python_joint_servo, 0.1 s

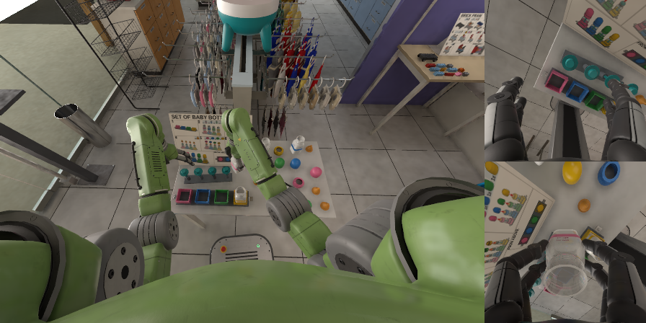R joints -25 -11 72 50 123 144 -61, 470 -16 208, 0 0 -100, -88 -48 0, 48, tips 19 -32 146, 18 33 146, -18 33 146, -18 -32 146. L joints 10 -28 86 52 124 143 -135, 458 265 215, 0 0 -100, 36 -93 0, 126, tips 18 74 147, 18 -74 147, -18 -74 147, -18 74 147. Torso joints 756. Base. Camera 99 -4 845, 50 -4 -87, -8 -100 0
right.servo_j([-0.436, -0.197, 1.251, 0.881, 2.145, 2.515, -1.056])
right.gripper.move(0.048)
right.move_thumb(0.019, -0.032, 0.146)
right.move_index(0.018, 0.033, 0.146)
right.move_middle(-0.018, 0.033, 0.146)
right.move_ring(-0.018, -0.032, 0.146)
left.servo_j([0.175, -0.482, 1.503, 0.905, 2.162, 2.494, -2.361])
left.gripper.move(0.126)
left.move_thumb(0.018, 0.074, 0.147)
left.move_index(0.018, -0.074, 0.147)
left.move_middle(-0.018, -0.074, 0.147)
left.move_ring(-0.018, 0.074, 0.147)
torso.move(0.756)
base.move(0.000, 0.000, 0.000)

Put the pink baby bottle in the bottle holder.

right.servo_j([-0.437, -0.198, 1.252, 0.882, 2.144, 2.516, -1.056])
right.gripper.move(0.034)
right.move_thumb(0.019, -0.019, 0.143)
right.move_index(0.018, 0.013, 0.142)
right.move_middle(-0.018, 0.013, 0.142)
right.move_ring(-0.018, -0.012, 0.141)
left.servo_j([0.176, -0.484, 1.504, 0.906, 2.162, 2.494, -2.362])
base.move(0.014, -0.015, 0.117)
